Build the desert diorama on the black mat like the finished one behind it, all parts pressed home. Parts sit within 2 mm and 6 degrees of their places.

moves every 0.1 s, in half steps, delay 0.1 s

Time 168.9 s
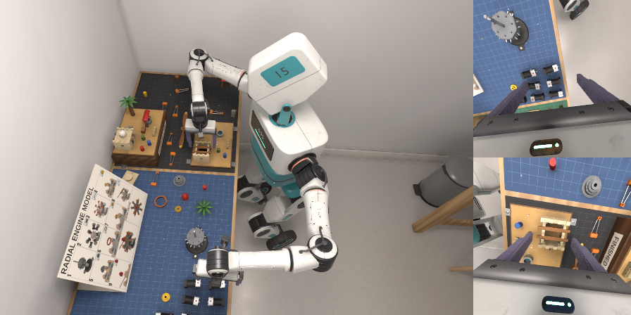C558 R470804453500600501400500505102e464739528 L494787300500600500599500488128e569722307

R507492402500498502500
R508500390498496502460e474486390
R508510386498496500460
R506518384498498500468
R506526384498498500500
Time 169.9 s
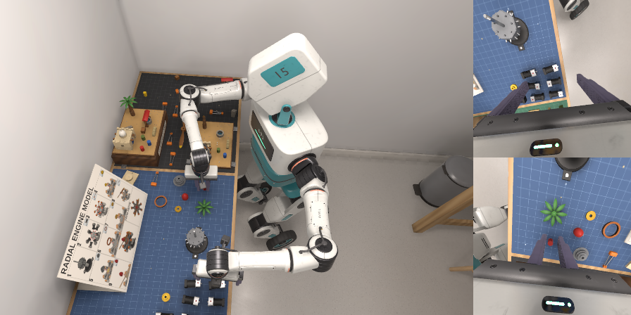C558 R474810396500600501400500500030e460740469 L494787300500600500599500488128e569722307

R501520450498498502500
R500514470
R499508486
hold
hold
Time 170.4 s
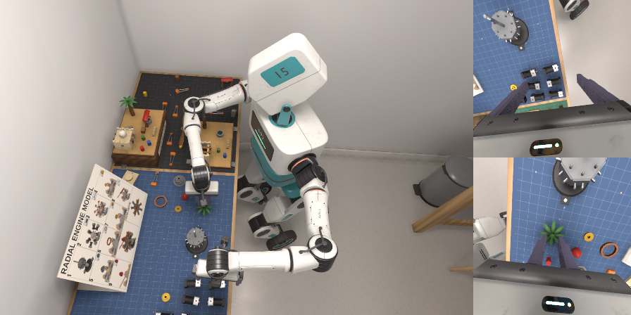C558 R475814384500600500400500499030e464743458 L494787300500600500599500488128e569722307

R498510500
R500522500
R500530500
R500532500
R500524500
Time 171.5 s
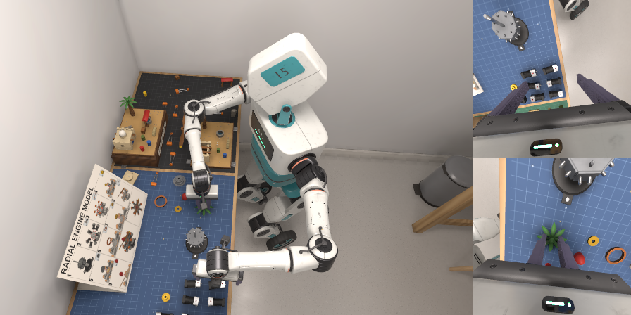C558 R475822384500600500400500498030e464747458 L494787300500600500599500488128e569722307

hold
hold
hold
R500496500500500500495
R500478500
R500458502
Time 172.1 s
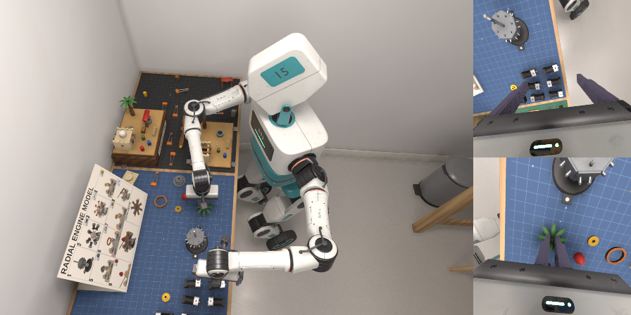C558 R475822384500600500400500498013e464746458 L494787300500600500599500488128e569722307

R499444514
R500440530
R498444554
R497452574
R496460592502502498500
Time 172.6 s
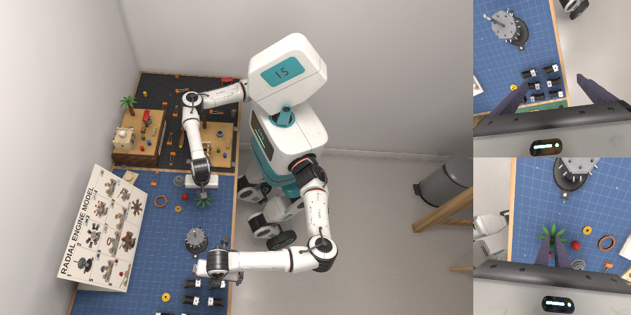C558 R475808390499600499400499498013e462740465 L494787300500600500599500488128e569722307

R495466602
R497472606502502498500
R497474606
R496476608502502498500
R495478606
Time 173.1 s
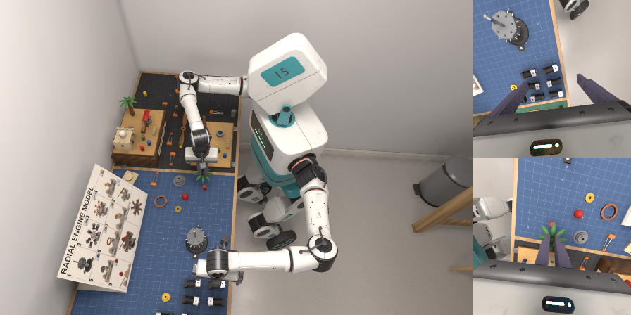C558 R474799417500600499400500500013e457735490 L494787300500600500599500488128e569722307

R497482606502502500500e515492605
R497484606502502500500e524490610
R497484606502502498500e532498611
R495484606502502498500
R495486606
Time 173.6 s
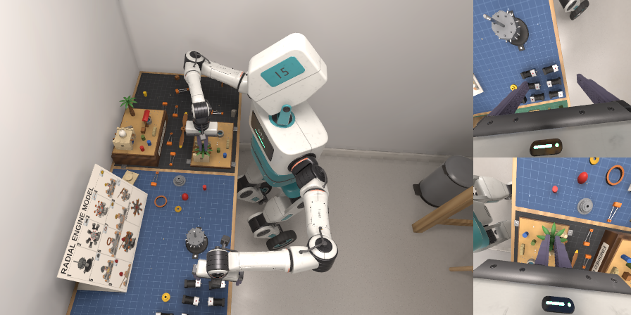C558 R472794446500600499400500502013e462734520 L494787300500600500599500488128e569723307

R495488606502502500500
R497490606
R495492606502502498500
R495496604502502498500
R495500598502502500500
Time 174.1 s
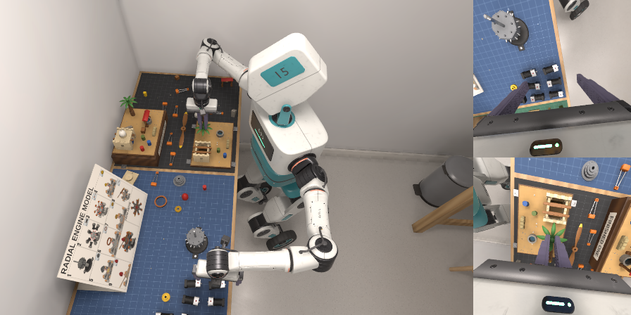C558 R471790477500600499400500504013e484740552 L494787300500600500599500488128e569722307

R496502582502502500500
R498504564
R497508542
R498510526
R499510512
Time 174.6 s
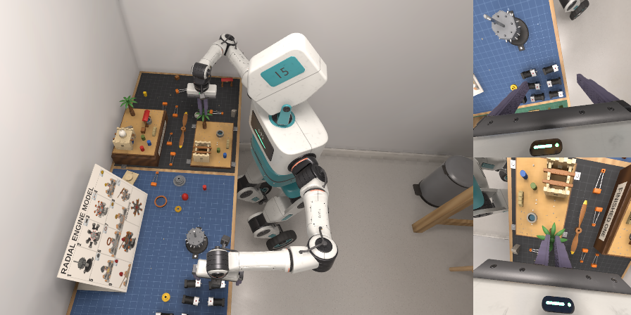C558 R470791494500600500400500505013e497743562 L494787300500600500599500488128e569722307

R500510502
hold
hold
hold
R500504500500502500500
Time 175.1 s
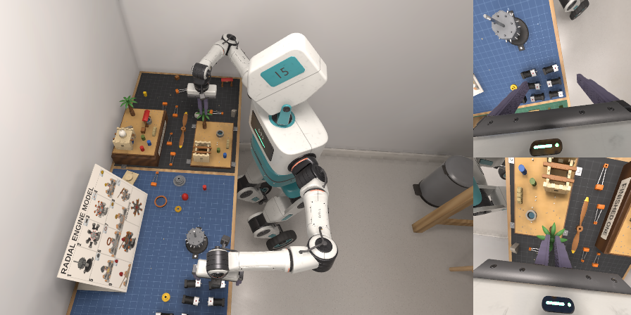C558 R470793496500600500400500505013e499744562 L494787300500600500599500488128e569722307

R500508500
R500512500
R500514500
R500518500
R502524500
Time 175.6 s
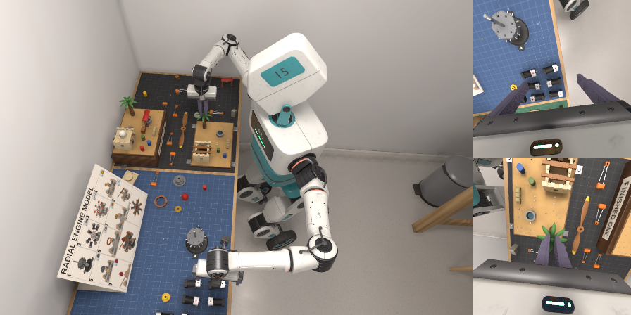C558 R470796495500600500400500505013e499744563 L494787300500600500599500488128e569722307

R500528500
R502538502
R502536502
R502532502
R502518502
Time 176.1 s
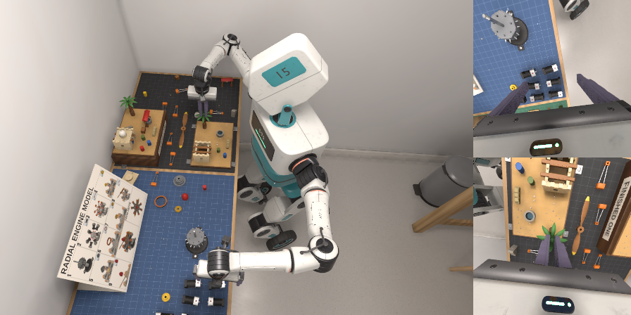C558 R470797495499600500400499505013e500744563 L494787300500600500599500488128e569722307

R502506502
R502502502
hold
hold
hold
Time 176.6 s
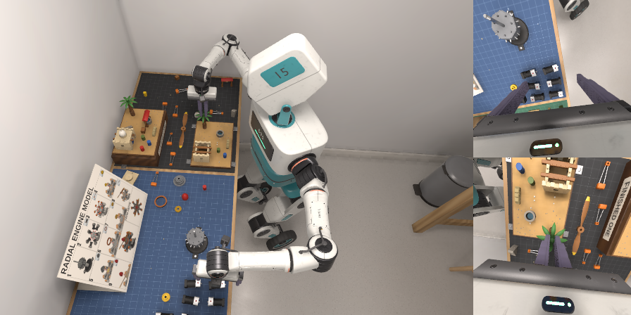C558 R470797495500600500400500505013e500744563 L494787300500600500599500488128e569723307

R502502502502500498512
hold
hold
hold
R498498500500500500500
R498476500
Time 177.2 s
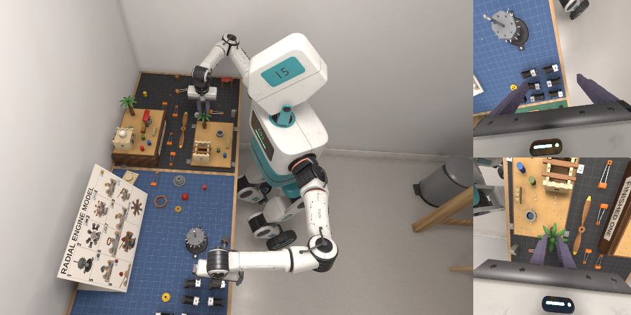C558 R470797496501600500400501505025e500744563 L494787300500600500599500488128e569722307

R496452498
R486452493
R473466486
R452480477e458482473
R434488467
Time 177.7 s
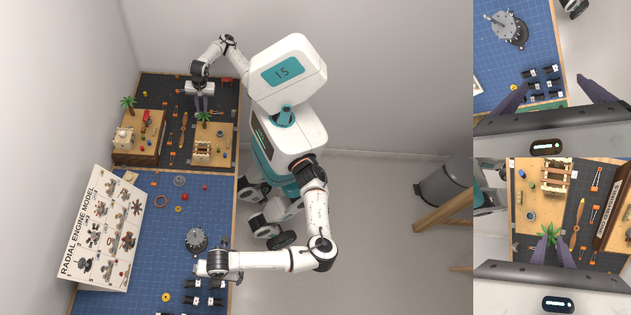C558 R466787493501600500400501505025e492741558 L494787300500600500599500488128e569722307

R421494458500500502500
R417502456
R426504463
R442506472
R461504481
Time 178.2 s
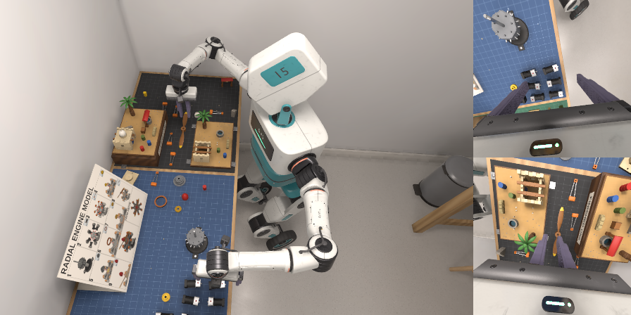C558 R446786483501600500400501505025e478739547 L494787300500600500599500488128e569722307

R479504488
R490502495
hold
hold
hold
L499494512
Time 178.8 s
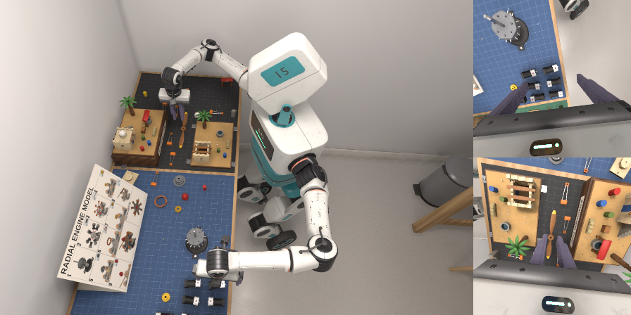C558 R442787481500600500400500505025e476738545 L494787300500600500599500488128e569722307

L498488528
L497482550
L495480568
L492478582
L492476590
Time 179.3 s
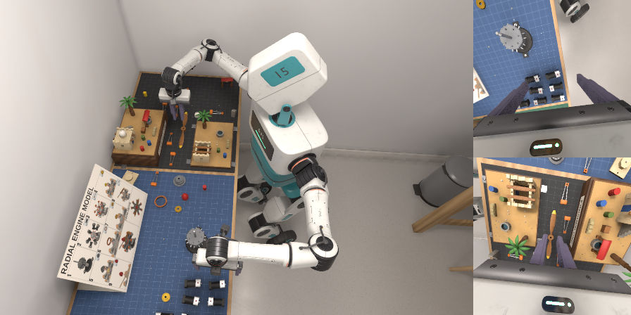C558 R442787481500600500400500505025e476738545 L493784310500600500599500488128e568720308

L491476594e481470515
L493480594e477468518
L493488594e473472518
L491496594
L489508593
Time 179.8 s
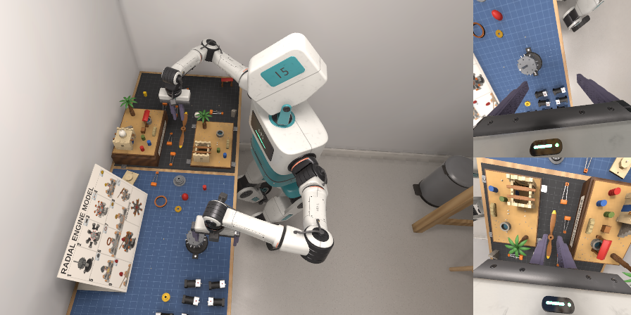C558 R442787481500600500400500505025e476738545 L490778337500600499599500489128e560712313

L491526594
L492548592
L492564586e448496522
L493578572e448502522
L496584556
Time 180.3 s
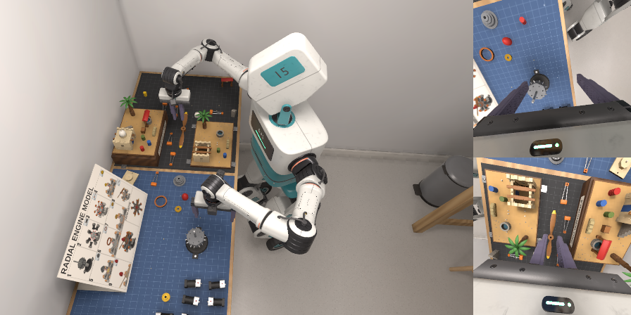C558 R442787481500600500400500505025e476738545 L488788360500600499599500489128e549710318

L497582536
L498572522
L497552510
L498534502
L500516500
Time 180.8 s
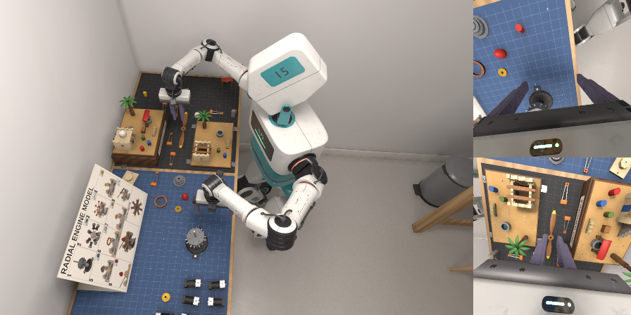C558 R442787481500600500400500505025e476739545 L488807369500600500599500488128e539715320

hold
L500500500
hold
B500500499
B499500492
B496500478
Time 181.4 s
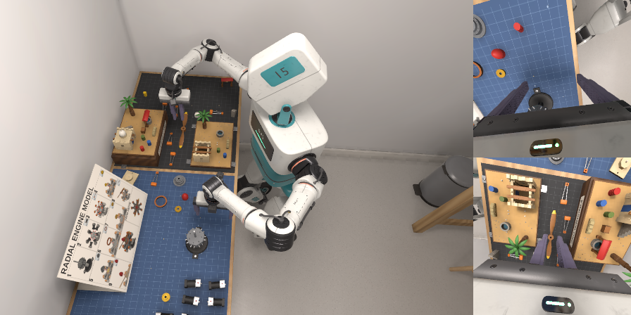C558 R442787481500600500400500506025e477739546 L487810369500600500599500488128e538716320

R500500502 B494500461
L500498502 B492500447
B490501438
R502500502 L500500502 B489501433
B489501431
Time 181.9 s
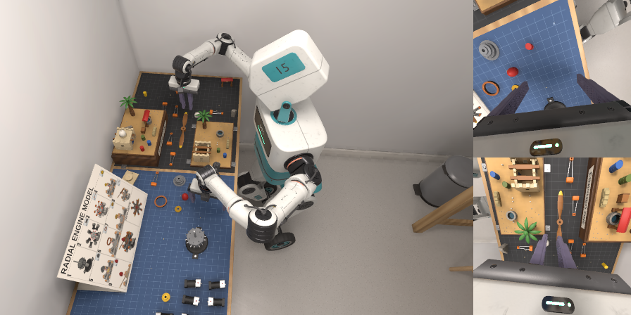C558 R453787501500600500402500521025e497739559 L480810383500600500596500473128e523716327

B490501434
B491500441
B492500452
B494500465
R498500498 L500500498 B497500481
